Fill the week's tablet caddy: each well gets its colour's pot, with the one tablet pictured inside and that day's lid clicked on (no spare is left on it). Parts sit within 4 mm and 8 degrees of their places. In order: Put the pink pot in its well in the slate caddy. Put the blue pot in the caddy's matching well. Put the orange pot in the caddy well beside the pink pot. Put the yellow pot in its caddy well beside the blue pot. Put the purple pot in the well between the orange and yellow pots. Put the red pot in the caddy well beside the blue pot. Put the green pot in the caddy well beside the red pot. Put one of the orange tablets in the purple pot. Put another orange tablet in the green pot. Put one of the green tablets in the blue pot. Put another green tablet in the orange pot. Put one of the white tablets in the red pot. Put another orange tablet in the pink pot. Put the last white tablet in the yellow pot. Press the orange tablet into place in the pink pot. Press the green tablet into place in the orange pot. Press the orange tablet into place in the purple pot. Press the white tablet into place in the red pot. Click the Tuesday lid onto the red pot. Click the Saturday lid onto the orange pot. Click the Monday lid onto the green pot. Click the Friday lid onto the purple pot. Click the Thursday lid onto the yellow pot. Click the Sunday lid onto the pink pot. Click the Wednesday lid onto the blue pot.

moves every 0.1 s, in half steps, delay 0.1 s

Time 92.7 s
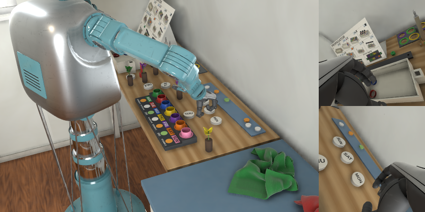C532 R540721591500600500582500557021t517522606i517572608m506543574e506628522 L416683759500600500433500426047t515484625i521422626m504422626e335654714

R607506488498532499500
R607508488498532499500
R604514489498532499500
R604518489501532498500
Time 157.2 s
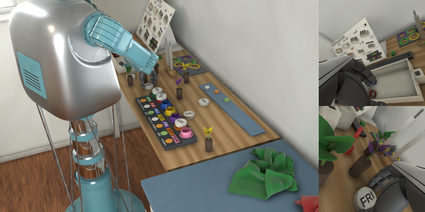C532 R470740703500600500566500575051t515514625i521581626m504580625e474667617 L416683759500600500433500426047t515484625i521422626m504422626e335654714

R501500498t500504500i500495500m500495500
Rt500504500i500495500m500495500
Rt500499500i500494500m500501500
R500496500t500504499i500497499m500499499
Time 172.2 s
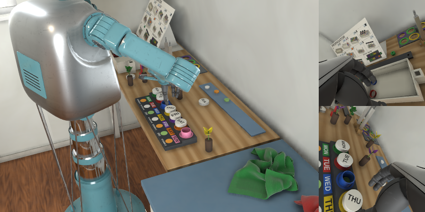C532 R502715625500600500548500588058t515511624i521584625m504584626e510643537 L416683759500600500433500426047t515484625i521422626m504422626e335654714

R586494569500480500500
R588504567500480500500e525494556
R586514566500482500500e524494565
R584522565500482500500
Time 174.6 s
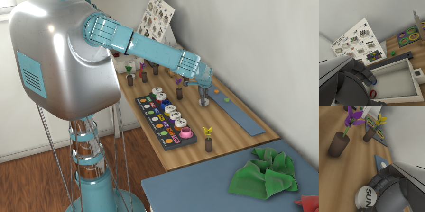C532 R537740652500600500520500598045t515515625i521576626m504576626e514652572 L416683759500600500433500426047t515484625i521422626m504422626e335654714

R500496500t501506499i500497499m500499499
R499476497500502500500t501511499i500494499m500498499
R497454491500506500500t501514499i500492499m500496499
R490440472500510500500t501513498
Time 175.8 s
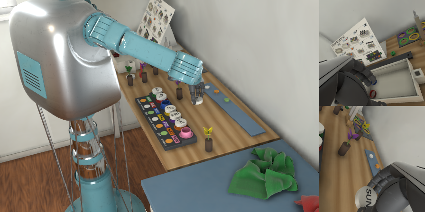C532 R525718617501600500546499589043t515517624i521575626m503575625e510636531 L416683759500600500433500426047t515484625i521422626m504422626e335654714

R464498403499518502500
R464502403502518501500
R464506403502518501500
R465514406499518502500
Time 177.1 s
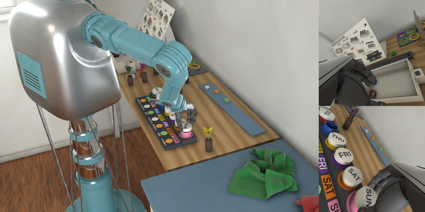C532 R511725580500600500566500575043t515517624i521575626m503575625e501622515 L416683759500600500433500426047t515484625i521422626m504422626e335654714

R500506500
R498510499
R498512499
R500512500
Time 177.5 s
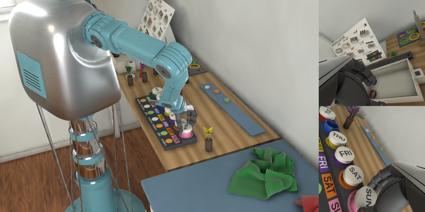C532 R511727580500600500566500575043t515517624i521575626m503575625e501623516 L416683759500600500433500426047t515484625i521422626m504422626e335654714

R500510500
R500508500
R500506500
hold
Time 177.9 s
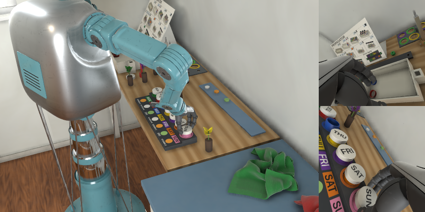C532 R511729580500600500566500575043t515517624i521575626m503575625e502625516 L416683759500600500433500426047t515484625i521422626m504422626e335654714

hold
R500500500t500511498i500492498m501496499
R500498500t500504500i500497500m500498500
Rt500499500i500501500m500501500
R500500500500502500500t500499500i500502500
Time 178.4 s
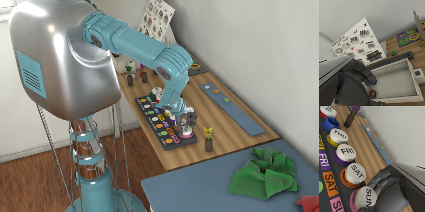C532 R511729580500600500566500575044t515516625i521576626m504575626e502624516 L416683759500600500433500426047t515484625i521422626m504422626e335654714

Rt500499500i500502500m500502500
R500498500t500498500i500502500m500503500
R500488500t500496500i500505500m500505500
R500478500
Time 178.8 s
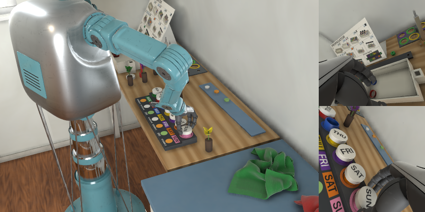C532 R511728580500600500567500575049t515514625i521578626m503578626e502624516 L416683759500600500433500426047t515484625i521422626m504422626e335654714

R495476494t500499500i500503500
R487482487
R478496473m501500500
R469510464
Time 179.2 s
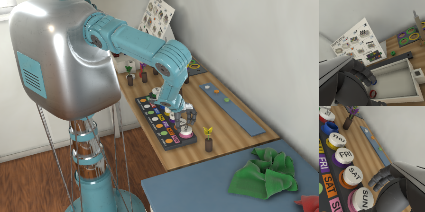C532 R509724578500600500566500575054t515512625i521582626m503581626e501619514 L416683759500600500433500426047t515484625i521422626m504422626e335654714

R476520474
R492524490i500499500
R498524499
R498530496
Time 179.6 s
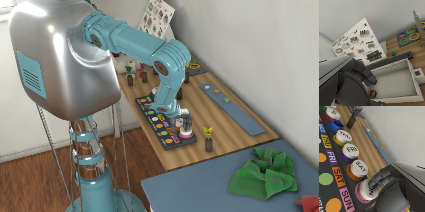C532 R506727575501600501566498575053t515512625i521581625m504580625e500621514 L416683759500600500433500426047t515484625i521422626m504422626e335654714

R498528496i500501500
Rm500503501
Rm500504501
Ri500503501
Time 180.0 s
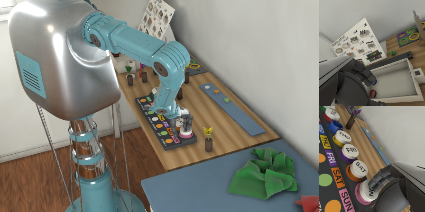C532 R506727575503600503566496575051t515512625i521579624m504578624e500621514 L416683759500600500433500426047t515484625i521422626m504422626e335654714

R496524492i500504501m500506502
R497506493
R497486493m500506502 L507500497t500502500i500498500m500498500
R501462498i500502501 L521500483500502500500t500506500i500493500m500494500
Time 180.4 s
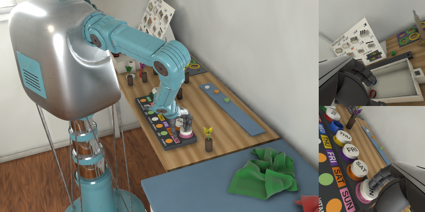C532 R506726574501600501567498575056t515512625i521583625m504583626e500619514 L416683758500600500433500426048t515484625i521422626m504422626e335654714

R503440502i500499500m500501500e484448484 L538502465
R510420510499504502500m500498500 L558508450500504500500
R520406516500508500500m500497500 L571520439500506500500
R534406528499506502500i500499500m500497499 L572534437500506500500
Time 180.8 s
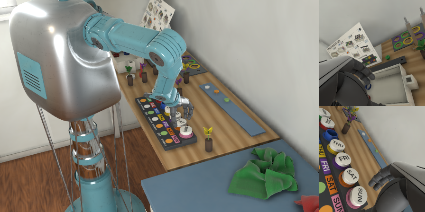C532 R508710576500600500569500573055t515512625i521582625m504583626e496606511 L428685749500600500431500428059t515490625i521416626m504416625e344660714

R548414540500506500500 L567552441500504500500
R559428548500508500500 L559568448500504500500
R568438553500508500500 L549582456500506500500
R573450560500508500500 L537592467500506500500
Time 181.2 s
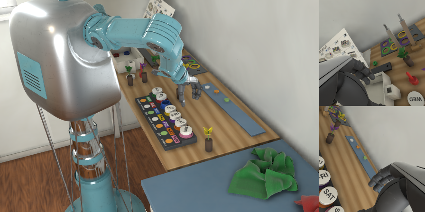C532 R520694585500600500572500569054t515512625i521581625m504581625e496598513 L440699737499600500429499430059t515490625i521416626m504416625e353669709

R577458565500508500500 L527598475500506500500
R580466567500508500500 L518602484500506500500
R583470566503506499500 L512598489499506497500
R583478566503506499500 L507584493
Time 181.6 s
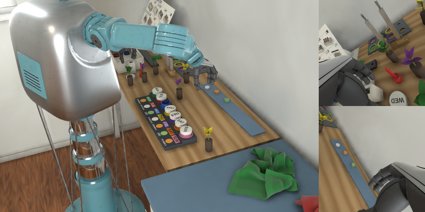C532 R537686599500600500576500565054t515512625i521581625m504581625e503611517 L445720733500600499425499433059t515490625i521416626m504416625e355675702

R580484564501508498500 L502566497500502500500
R567490558500506500500 L501538498500502500500
R552494545498504499500
R528498526499502497500
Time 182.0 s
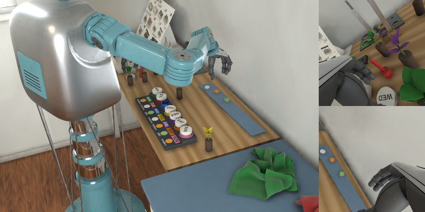C532 R552683611499600500578501562054t515512625i521581625m504581625e508636527 L446729733500600500425499434059t515490625i521416626m504416625e356677699

R509500508 L497500501
hold
hold
L500520500
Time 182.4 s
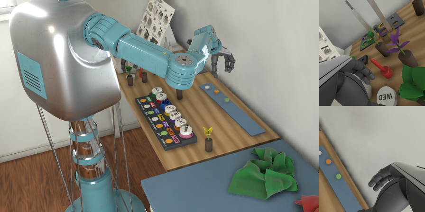C532 R553683612500600500579500562054t515512625i521581625m504581625e508638528 L445729733500600500425500434059t515490625i521416626m504416625e356677699

L500540500
L500546500
L500540500t500497500i500502500m500503500
L500526500t500495500i500504500m500505500
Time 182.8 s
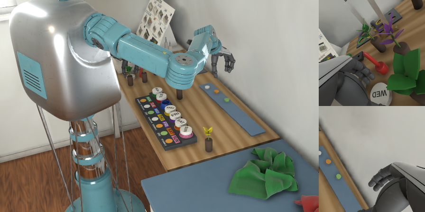C532 R553683612500600500579500562054t515512625i521581625m504581625e508638528 L445738733500600499425499434059t515490625i521416626m504416626e357679697

L500514500t500495500m500505500
Lt500495500i500504500m500505500
Li500505500m500505500
Lt500496500i500505500m500505500
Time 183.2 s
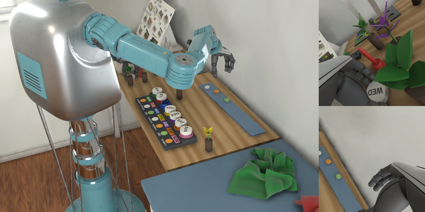C532 R553683612500600500579500562054t515512625i521581625m504581625e508638528 L445740733500600500425500434047t515484625i521421626m504423626e358680697

Lt500501500i500506500m500502500
Li500503500m500500499
L500496500t500494499i500504499m500502499
L500474500t501487498i500505499m500504499
